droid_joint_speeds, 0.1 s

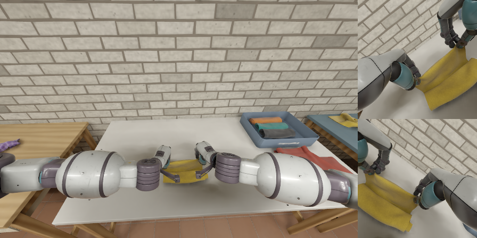R joints 70 56 -82 133 9 -68 77, 578 -112 922, 25 6 -97, 95 19 26, 0, tips 23 52 151, 30 72 155, 6 68 153. L joints 79 47 -96 132 6 -79 90, 567 65 906, 25 -3 -97, -96 10 -25, 0, tips 20 -52 151, 28 -71 154, 6 -68 152. Torso joints 518. Base. Head 0 38. Camera 175 0 1503, 79 0 -62, 0 -100 0

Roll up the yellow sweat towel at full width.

[-0.22, 0.10, -0.01, 0.15, -0.42, 0.04, 0.17, 1.00, 0.000, 0.000, 0.000, 0.000, 0.000, 0.000, 0.000, 0.000, 0.000, -0.12, 0.00, -0.07, 0.11, -0.36, -0.11, 0.02, 1.00, 0.000, 0.000, 0.000, 0.000, 0.000, 0.000, 0.000, 0.000, 0.000, 0.000, 0.000, 0.000, 0.00, 0.00, 0.00]
